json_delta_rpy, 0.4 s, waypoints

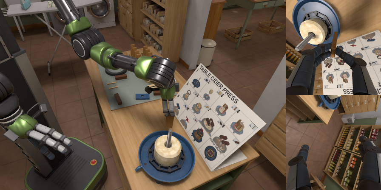R 458 -171 287, 76 10 -64, 63 9 77, 126, tips 0 -75 146, 12 74 147, -12 74 147. L 669 200 224, 21 1 -98, -29 96 -5, 5, tips 0 11 144, 12 -11 146, -12 -11 146. Base. Camera 818 -306 773, -36 65 -67, 87 49 1

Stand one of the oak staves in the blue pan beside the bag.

{"right": {"position": {"x": -0.2, "y": 0.6, "z": 0.2}, "rotation": {"roll": -0.1, "pitch": 0.3, "yaw": 0.2}, "thumb": {"thumb_x": 0.0, "thumb_y": 0.1, "thumb_z": 0.0}, "index": {"index_x": 0.0, "index_y": -0.1, "index_z": 0.0}, "middle": {"middle_x": 0.0, "middle_y": -0.1, "middle_z": 0.0}}, "left": {"position": {"x": 14.0, "y": -19.9, "z": -42.3}, "rotation": {"roll": -0.6, "pitch": -0.4, "yaw": -1.3}, "grip": 0.00, "thumb": {"thumb_x": 0.0, "thumb_y": -27.1, "thumb_z": -16.0}, "index": {"index_x": 0.0, "index_y": 26.9, "index_z": -15.0}, "middle": {"middle_x": 0.0, "middle_y": 25.9, "middle_z": -15.0}}, "base": {"forward": -0.2, "left": 0.1, "turn_left": 0.0}}
